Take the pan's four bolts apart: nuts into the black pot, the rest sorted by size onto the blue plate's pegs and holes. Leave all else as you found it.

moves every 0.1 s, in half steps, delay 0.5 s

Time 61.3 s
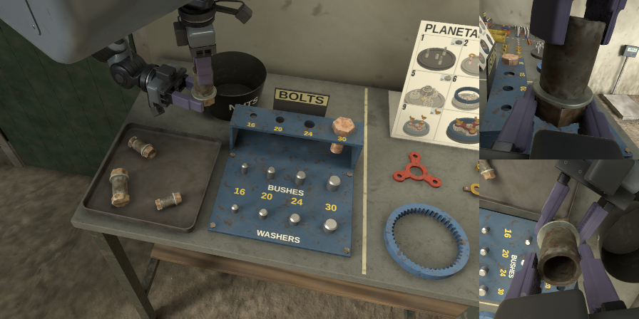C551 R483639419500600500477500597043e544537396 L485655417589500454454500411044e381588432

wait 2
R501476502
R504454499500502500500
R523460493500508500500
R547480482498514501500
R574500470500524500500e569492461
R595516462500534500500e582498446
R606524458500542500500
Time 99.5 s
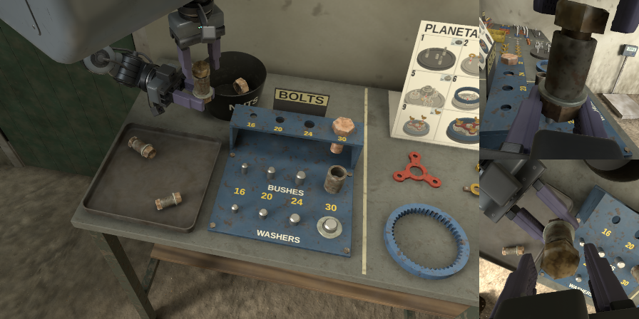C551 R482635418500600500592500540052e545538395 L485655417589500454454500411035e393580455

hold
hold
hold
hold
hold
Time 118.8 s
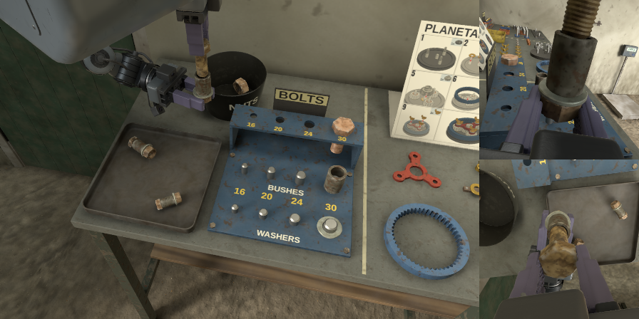C551 R483619418500600500485500401036e546522397 L485655417589500454454500411035e393580455

R620532500500562500500
R618538500499564498500e568536432
R613546500499564498500
R604560499500562500500
R594572501502560499500
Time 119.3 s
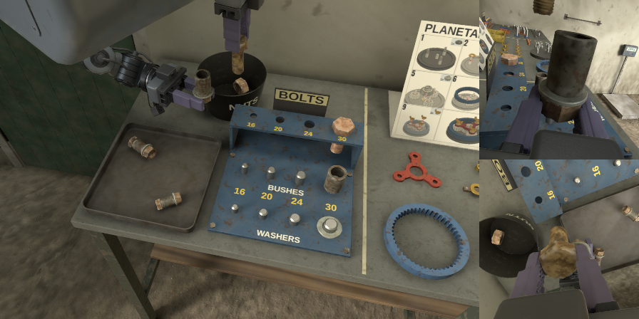C551 R505620418500600500456500410036e560516389 L485655417589500454454500411035e393580456

R573586500501552497500
R551592500500540500500
R528582500500526500500
R511564502500512500500
R500534504502504499500
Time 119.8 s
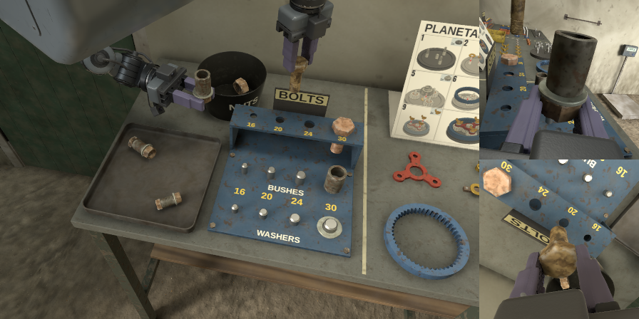C551 R535634419499600500413499451036e577526372 L485655417589500454454500411035e393580455

R499510503
R500498500
hold
hold
hold
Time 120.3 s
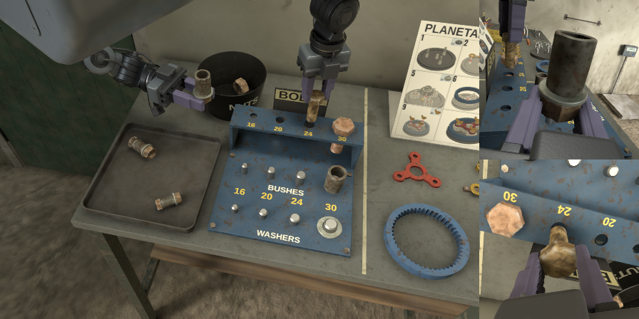C551 R545655418500600500403500477036e576541368 L485655417589500454454500411035e393580455

hold
R499496503
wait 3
R502508499
R502516499
R499516498
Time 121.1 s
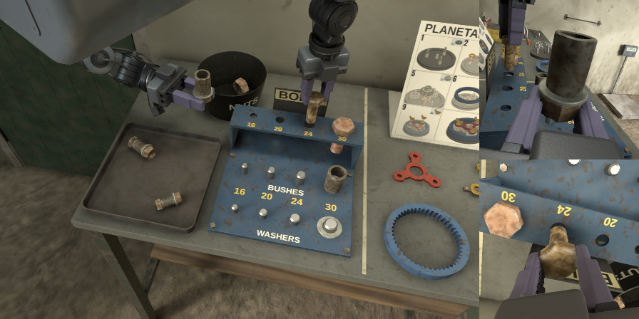C551 R545656419500600500403500477036e576542368 L485655417589500454454500411035e393580455

R500512500
R501512502
R500512500
R500508500
hold
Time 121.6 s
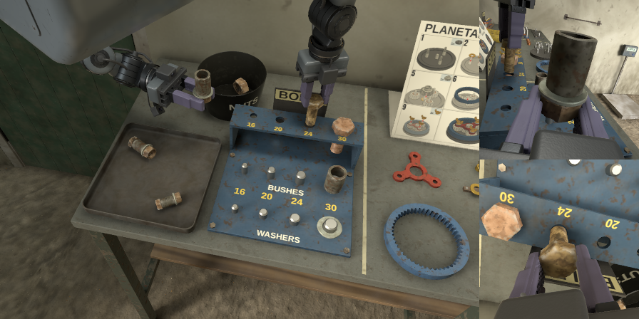C551 R545658419500600500403500477036e575543368 L485655417589500454454500411035e393580455

hold
hold
R502528499
R502556499
R499564498
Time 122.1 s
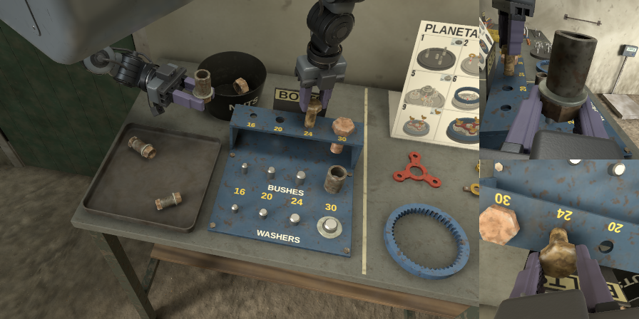C551 R545661419500600500403500477036e574545368 L485655417589500454454500411035e393580455

R498556501500500500512
R500532500
R500508500
hold
hold
hold
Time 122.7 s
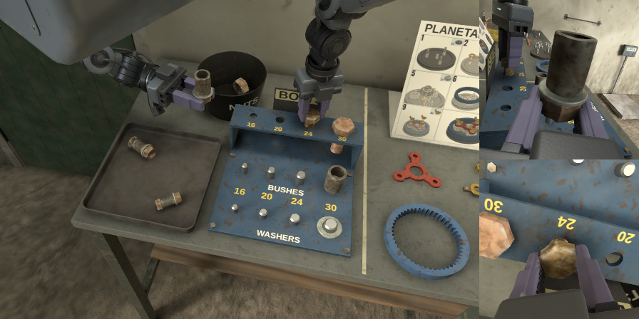C551 R545671419500600500403500477036e570551369 L485655417589500454454500411035e393580455

hold
hold
R500466500
R498428501500504500500
R496400501500520500503e537440490
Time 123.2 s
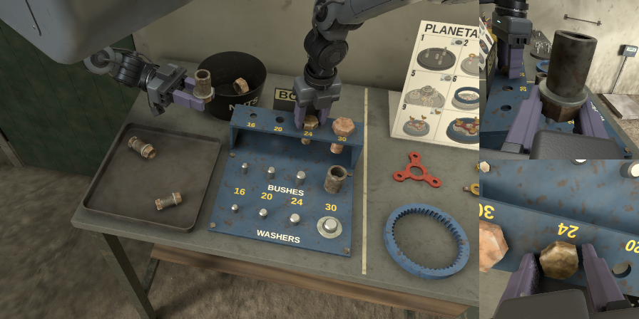C551 R545675419500600500403500477048e568554370 L485655417589500454454500411035e393580455

R485392499498538501500
R468394501498550501500
R453404501498558501500
R434420499499566498500
R417434501500570500500e483492528
R398450502498574501500e467478553
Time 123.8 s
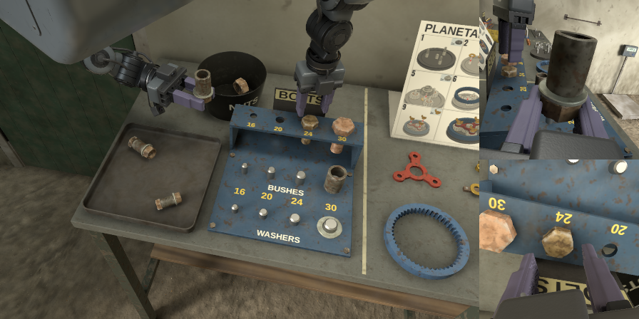C551 R545662419500600501401500484048e574546368 L485655417589500454454500411035e393580455

R389466501498578501500e450468572
R380482500498580501500e435474578
R379492501498578501500e424484576
R380498500500568500500e417492570
R387500500500558500500e416498560
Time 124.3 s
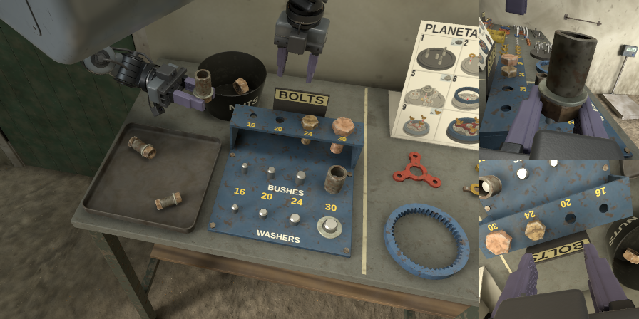C551 R530637419500600501408500539051e576539369 L485655417589500454454500411035e393580455

R406502501500542500500e430510541
R430500503500528500500e446514527
R463500499500514500500e473508512
R489500500
hold
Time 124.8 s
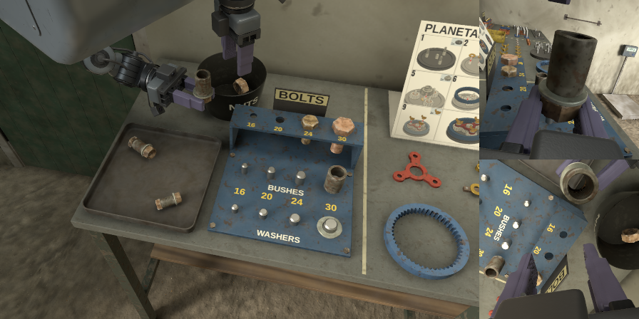C551 R498632419500600500455500589051e558533389 L485655417589500454454500411035e393580455

hold
hold
hold
hold
hold
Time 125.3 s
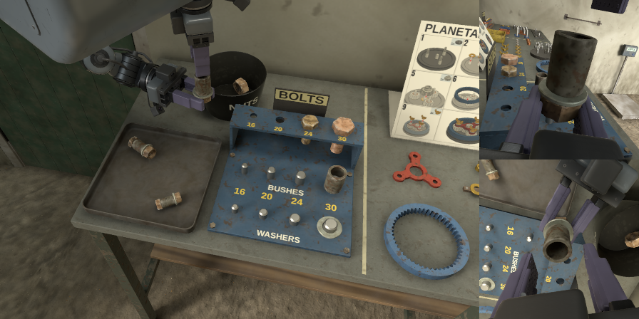C551 R482632419500600500477500597051e545535396 L485655417589500454454500411035e393580455

hold
R501520497
R502540495498502501500
R502544495
R502538499
R501522502
R500508500
hold
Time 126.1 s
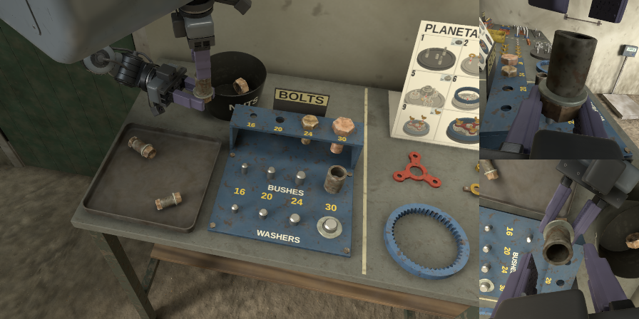C551 R482635418500600500477500597051e545536396 L485655417589500454454500411035e393580455

R500500500502500499460
R500500500500500500460
R500500500500500500460
hold
R500500500500500500463
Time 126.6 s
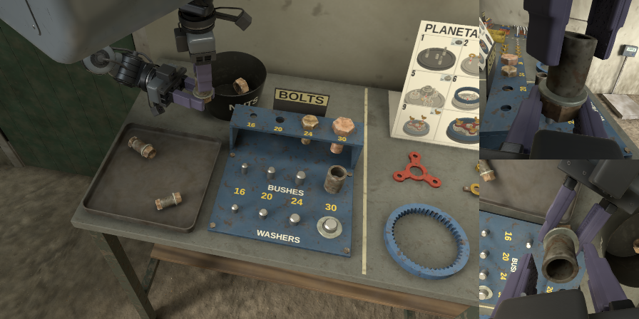C551 R483642418500600499478501597051e544541395 L485655417589500454454500411035e393580455

hold
hold
hold
hold
hold
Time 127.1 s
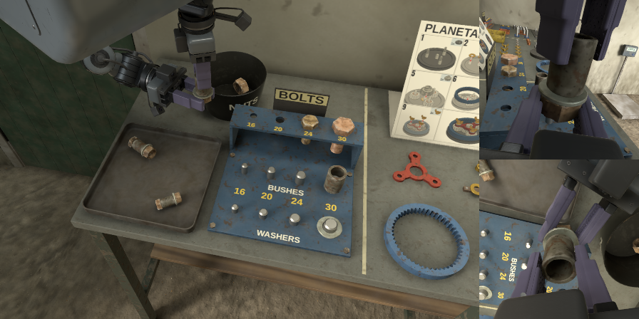C551 R483642418500600500477500597034e544541395 L485655417589500454454500411035e393580455

R500476500
R504456499500502500500
R521462492500506500500
R539480483500514500500
R564502472500526500500
R585520464500538500500e575506448
R597530457500550500500e580510435
R600532454500560500500e581514425
R600536454500564500500
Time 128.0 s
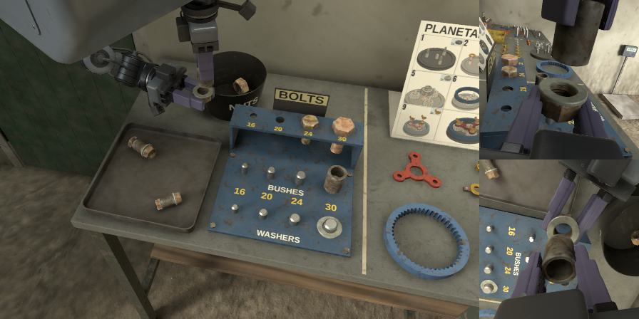C551 R486635417500600500481500598034e547538394 L485655417589500454454500411035e393580455

R599540456500566500500
R593550458500568500500
R588562461500568500500
R576576465500564500500e524536429
R566588471500558500500e509540445
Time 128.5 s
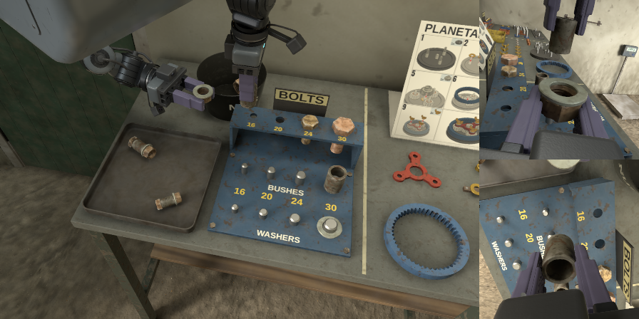C551 R510642406500600500526500597034e567540379 L485655417589500454454500411035e393580455

R548596480500550500500
R531598486500542500500
R515582494502526499500
R504560499502512499500
R502532499
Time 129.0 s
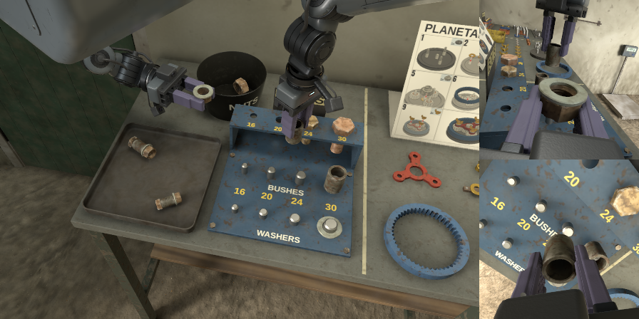C551 R534659396500600500578500563034e581548356 L485655417589500454454500411035e393580455

R500510500
hold
hold
hold
hold
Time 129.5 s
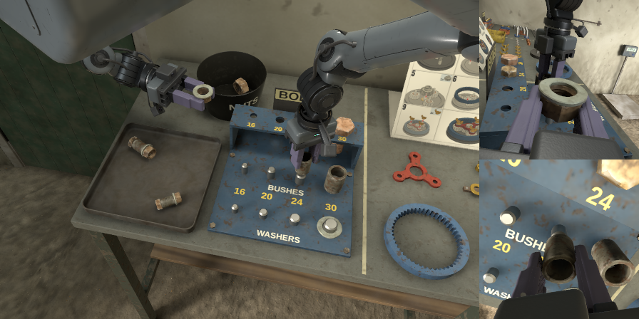C551 R540681393500600500592500539034e576561350 L485655417589500454454500411035e393580455

R501506502
R501514502
R498518501e491506510
R500520500
R500522500
R499526498
R500528500
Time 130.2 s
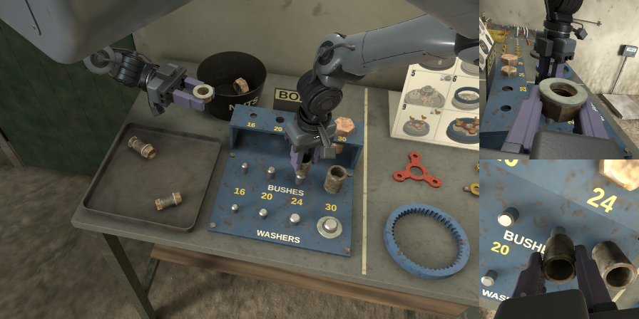C551 R540682393500600500592500540034e576562350 L485655417589500454454500411035e393580455

R501526502500500500512
R500516500
hold
hold
hold
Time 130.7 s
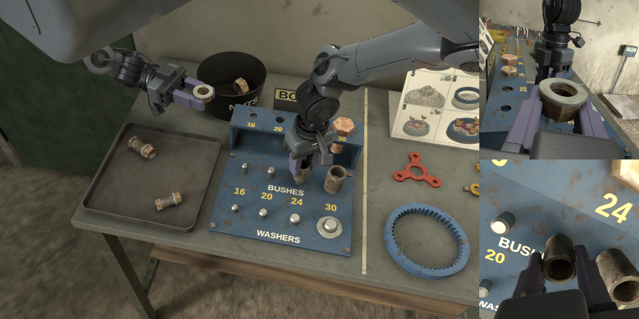C551 R540689393500600500592500540034e573565351 L485655417589500454454500411035e393580455

hold
hold
hold
R500464500
R500424500500500500513e537458490
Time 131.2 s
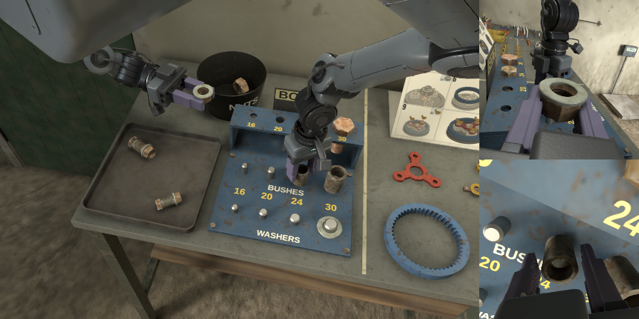C551 R540692393500600500592500540046e571567352 L485655417589500454454500411035e393580455

R499396503e544442492
R489384504500496500500e539440496
R476382511498494501500e528444507
R463390516498494501500e513454523
R443404526500492500500e497466542
R427418532500492500500e481474563
R409438541498492501500
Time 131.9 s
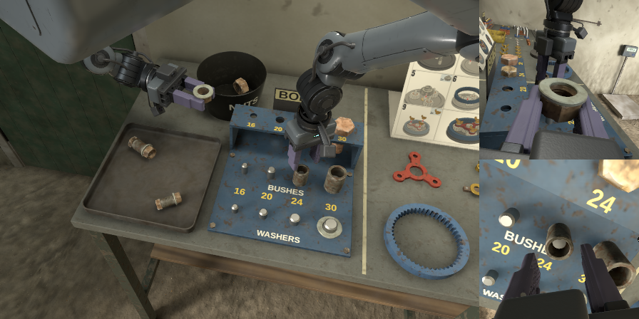C551 R539678393500600500592500540046e577559350 L485655417589500454454500411035e393580455

R398456547497490499500
R388474549497490499500e423488608
R386488549500492500500e414490601
R389496551500492500500e407486593
R392502547500494500500e404490579
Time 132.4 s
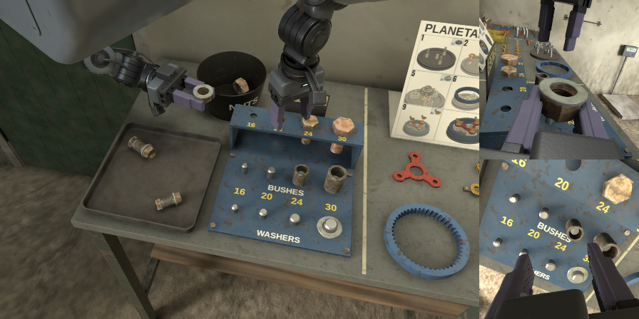C551 R527650399500600501589500546059e580548358 L485655417589500454454500411035e393580455

R411500542500496500500e417496557
R434500529e438502534
R465500515500498500500
hold
hold
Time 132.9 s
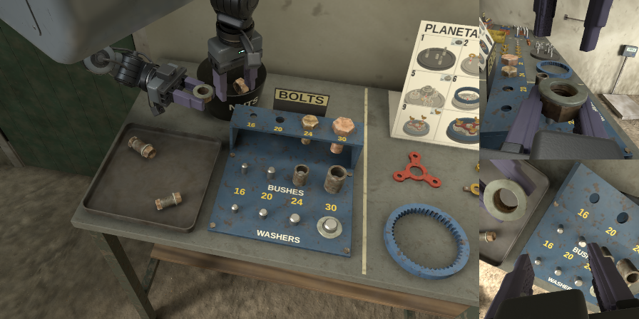C551 R497643412500600500585500553059e559546384 L485655417589500454454500411035e393580455

hold
hold
R500528500501500502500
R501550497501500502460
R500536496501500502460
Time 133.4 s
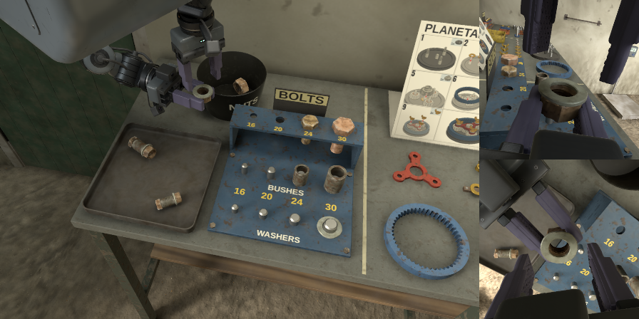C551 R482643419501600500584500555059e544545393 L485655417589500454454500411035e393580455

R500512500500500500460
hold
R500498500500500500460
R500498500500500500490
R500500500500500500490
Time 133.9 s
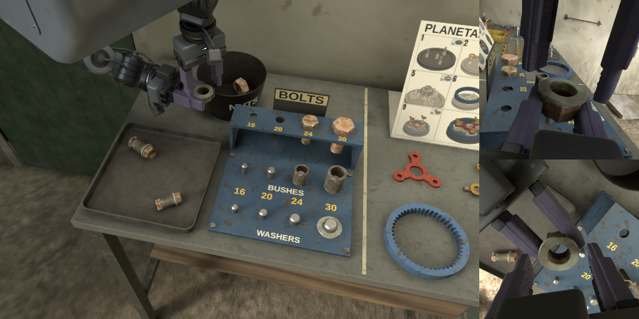C551 R483649418500600500584500555059e544549392 L485655417589500454454500411035e393580455

R500500500500500500490
hold
hold
hold
hold
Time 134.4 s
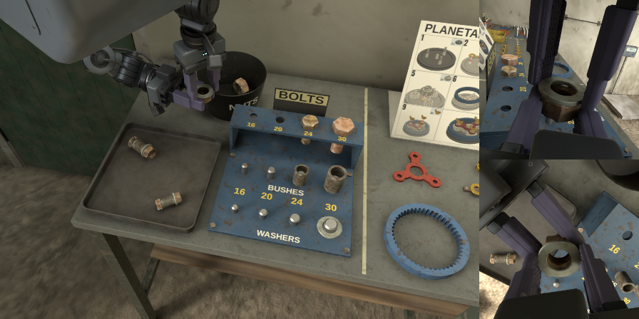C551 R483650418500600500584500555044e543549392 L485655417589500454454500411035e393580455

hold
R500476500
R503454497
R520462480
R539486457
R561508436e565494463
R575522422e578500445 L504500505499500503500
R583530413e583506430 L515504529496498523500
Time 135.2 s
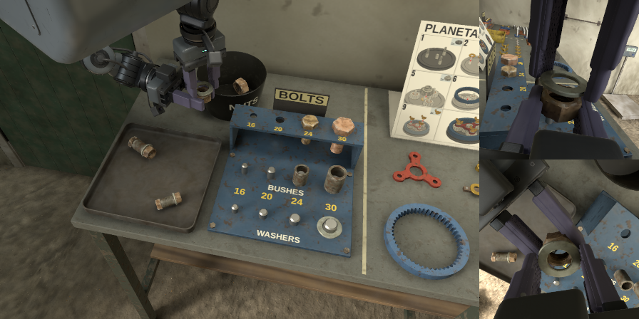C551 R483647418500600500584500555044e544548392 L485655417589500454454500411035e393580455

R585532408e582504422 L524508553494496545500
R586532412e577500415 L524512564492494559500
R586534412e572498407 L520514559492492565500
R583546413e564510392 L517516551492488565500
R578558417e553530373 L515514550494482564500
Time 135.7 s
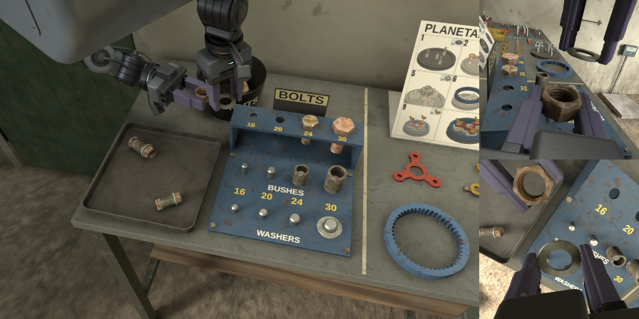C551 R497647403500600500584500555044e559546384 L486655418589502454454497411035e393580456

R568576425e533548368 L514514548496478563500
R558590438e512554378 L513514546498476563500
R544604453e492554417 L512516549500474562500
R531608469e476558449 L510516550503472559500
R515596484e471554475 L509514552507468557500
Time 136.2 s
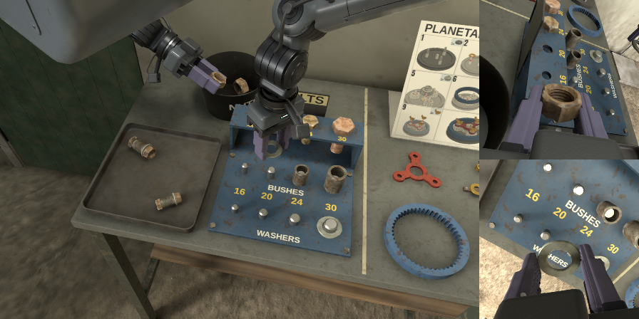C551 R521658379499600500584501555044e579547359 L492659434578548460473469409035e393564470

R506572493 L509512552509466559500
R503538501 L513514557512464555500
L516514560515462552500
R500500500 L516514558516466547500e617504488
L517512556515472539500e607502483
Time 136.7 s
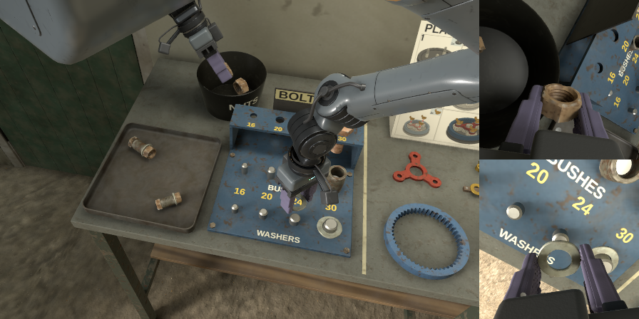C551 R533684365500600499584501555044e581562333 L495663447547585476517465408035e403557478

L511508534510482522500e565502486
L503504507e523502493
L497502499
hold
R500500500 L500506500
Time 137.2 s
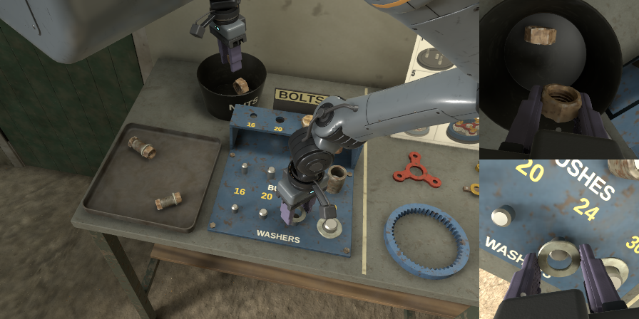C551 R534692365500600500584500555044e577567332 L498666463506600497557494418035e429558478

R500508500 L500532500
R499518498 L500560500
R499522498 L499578498
R500520500 L500586500500500500500
R503524501 L500586500
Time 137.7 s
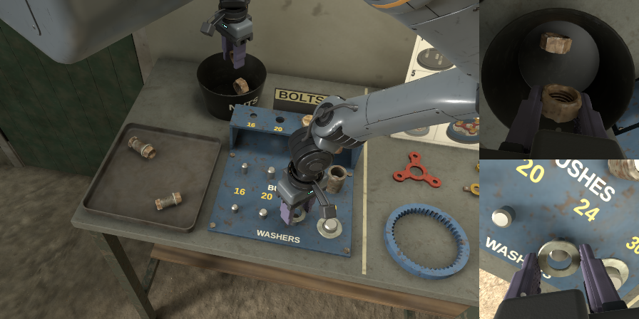C551 R534691365500600500584500555044e577567332 L499667466500600500561500421035e437558477

R500528500 L500580500
R498520501 L498564501
R498506501502500499512 L500546500500500500513
L501522502
L498506501
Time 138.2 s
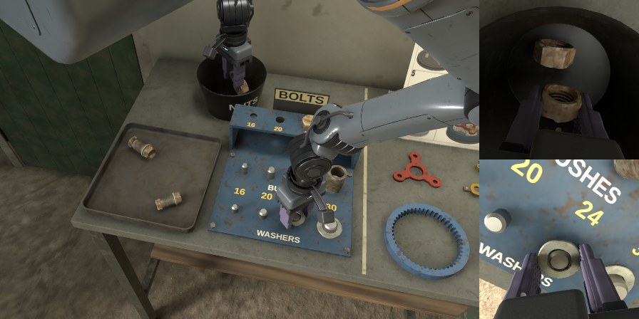C551 R534696364500600500584500555044e576569333 L499686466500600500561500421035e442566470

L499500503502500499500
hold
hold
hold
hold
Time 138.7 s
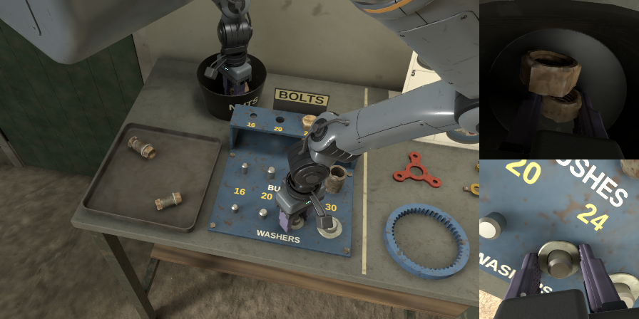C551 R534700364500600501584500555044e574572333 L499699466500600500561500421036e449574459

R500464500e517478500 L500462500e485474534
R501424502500500500490 L500422500500500500505e469454559
R503396507 L501396504e459444562
R498382505 L499388498498502501500
R494376513 L493402494498516501500
R491376522e527448509 L487426488500534500500
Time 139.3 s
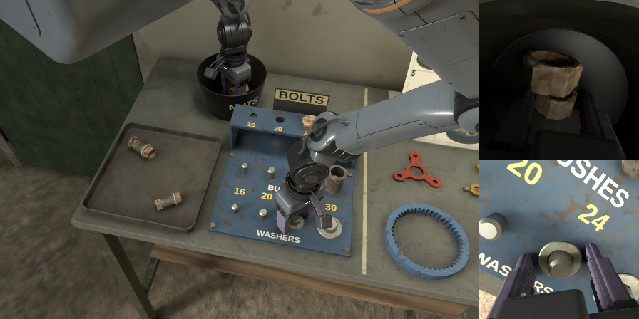C551 R534700364500600500584500555056e574572333 L499699466500600500561500421048e448574460

R484382536 L470456471500558500500
R479392551 L454480457498580501500e476470522
R471408564 L449496455498590501500e480476516
R465424577 L455502459500592500500e487480511
R459444590e472468619 L460504462499592498500e493482509
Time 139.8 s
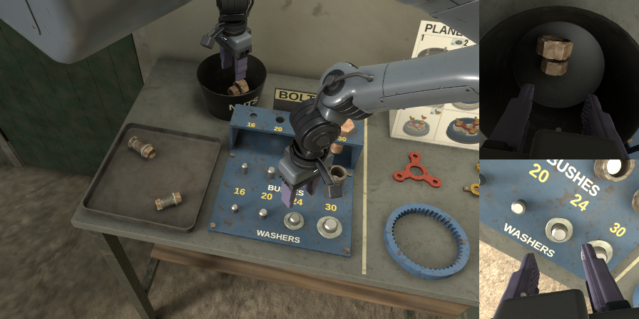C551 R533672366500600501584500555046e584558329 L499673466500600500557500418053e438561474

R456462600497502499500e461466624 L461504465499592498500e495482510
R452480606e447466620 L462504467500592500500e498486507
R450494604e440474606 L463502465500592500500e504486505
R458500588e446488578 L466502466499592498500e507482506
R470500567 L466504468499592498500e493496503
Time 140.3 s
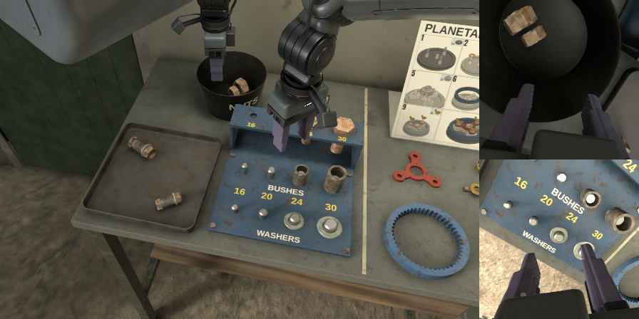C551 R526645381500600501584500555046e585548345 L488668456501600500488500401053e432553480

R484500536 L466504468501594497500e477510500
L466504468501594497500e478510500
L466504468501592497500e478512498
L467502470501592497500e473514497
L465504470501592497500e473512497
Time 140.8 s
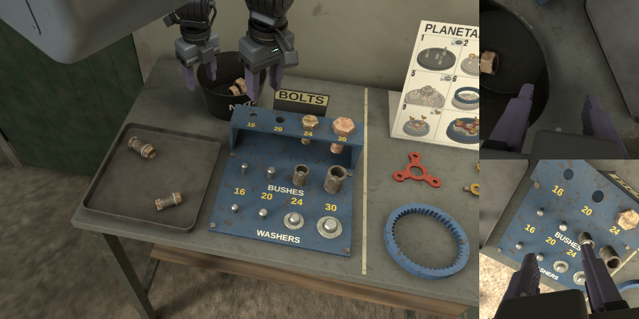C551 R514639408500600499584500554046e571541374 L477669446501600499416500446053e433549482

L466504468501592497500e474516495
L466504468501594497500e470516494
L464506467501594497500e469520490
L464506467501592497500e473518491
L461508465503592497500e473516491
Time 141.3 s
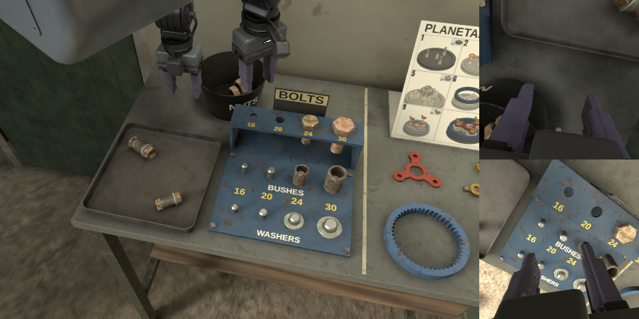C551 R512639413500600500584500554046e568541377 L468669438502600498405503531053e426552482

L458510462503594497500e470520488
L457514461501594497500e463524486
L456520457501592497500e459528481
L454528457503588497500e459530477
L464542467503566497500e472530476
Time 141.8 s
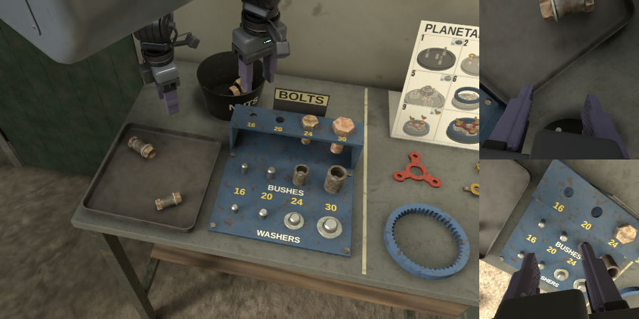C551 R512639413500600500584500554046e569541377 L459671429503600497463503593053e419556480

L477548479501540497500e483530477
L490530491499518498500e490520485
Le494506496
L501500502500500500500
hold
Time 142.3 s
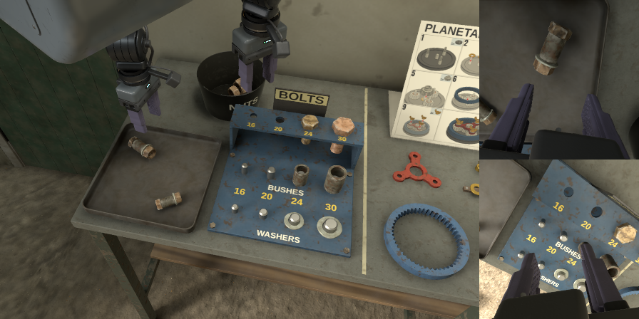C551 R512639413500600500584500554046e569541377 L447676417503600497547501588053e409563475

L498504501
L490520508
L482538513
L482554513
L486562509500498500500
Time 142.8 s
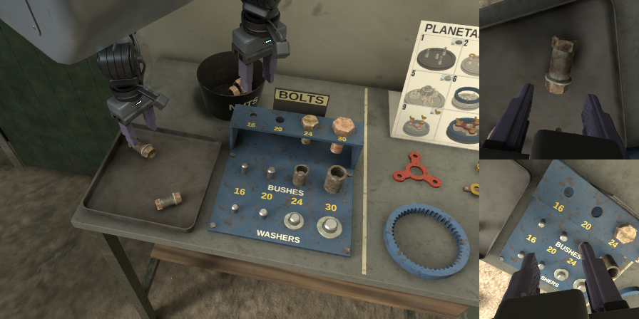C551 R512639413500600500584500554046e569541377 L444682415504600497562500578053e407567472

L495558504
L498546501
L502526499
hold
L500500500
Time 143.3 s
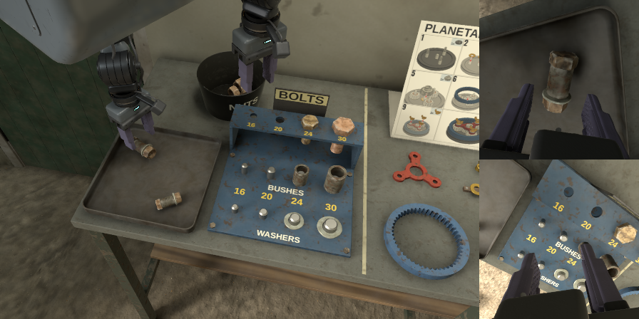C551 R512639413500600500584500554046e569541377 L441690417504600497562500578053e407569471

L501500502500500500460
L500500500500500500460
L500500500500500500460
hold
L500500500500500500460
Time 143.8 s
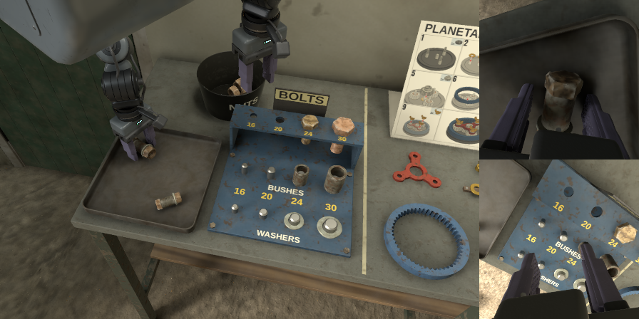C551 R512639413500600500584500554046e569541377 L440700417504600497561500579053e410574467

hold
hold
hold
hold
hold
L500472500
